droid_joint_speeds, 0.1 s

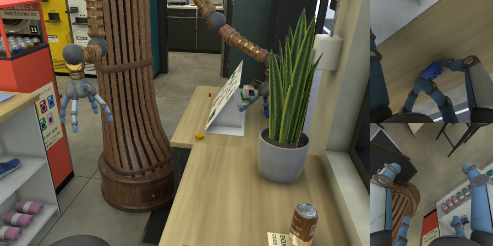R joints 21 -4 16 109 5 -100 99, 444 -500 898, 12 0 -99, -70 -71 -8, 195, tips 0 -110 179, 109 0 179, 0 109 179, -109 0 179. L joints 29 36 -36 42 19 -71 -39, 742 412 781, 3 4 -100, -81 58 0, 80, tips 0 50 179, 153 0 151, 0 -50 179, 27 0 126. Torso joints 584. Base. Camera 1656 -921 1487, -70 56 -45, 63 78 0

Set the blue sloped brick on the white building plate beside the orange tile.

[0.00, 0.00, 0.00, 0.00, 0.00, 0.00, 0.00, 0.00, 0.000, 0.000, 0.000, 0.000, 0.000, 0.000, 0.000, 0.000, 0.000, 0.000, 0.000, 0.000, 0.00, 0.00, 0.00, 0.00, 0.00, 0.00, 0.00, 0.59, 0.000, 0.000, 0.000, 0.000, 0.000, 0.000, 0.000, 0.000, 0.000, 0.000, 0.000, -0.013, 0.000, 0.000, 0.000, 0.00]
